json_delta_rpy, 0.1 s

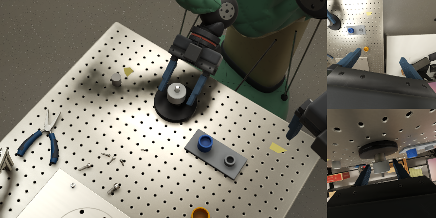R 506 209 927, 81 30 -51, -35 94 0, 62. L 525 552 1194, 0 0 -100, 0 100 0, 110. Camera 954 623 1929, -35 -35 -87, -76 64 5

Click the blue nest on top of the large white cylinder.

{"right": {"position": {"x": -0.1, "y": -0.1, "z": 9.2}}}
